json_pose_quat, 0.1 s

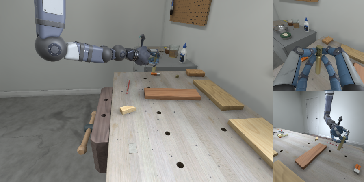R 343 250 146, 79 57 -24, 34 -72 -61, 20, tips 0 -18 145, 18 4 145, 2 19 145, -16 -3 144. Base. Camera 185 -559 366, 6 88 -47, 100 -6 2
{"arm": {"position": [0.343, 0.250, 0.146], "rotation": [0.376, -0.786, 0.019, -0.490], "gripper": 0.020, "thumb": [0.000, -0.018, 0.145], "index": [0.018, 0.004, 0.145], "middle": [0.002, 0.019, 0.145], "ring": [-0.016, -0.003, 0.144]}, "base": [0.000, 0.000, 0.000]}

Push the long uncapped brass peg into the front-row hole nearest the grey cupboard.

{"arm": {"position": [0.325, 0.272, 0.140], "rotation": [0.421, -0.759, 0.008, -0.496], "gripper": 0.005, "thumb": [0.001, -0.002, 0.136], "index": [-0.005, -0.013, 0.131], "middle": [-0.013, -0.003, 0.131], "ring": [0.003, 0.013, 0.132]}}
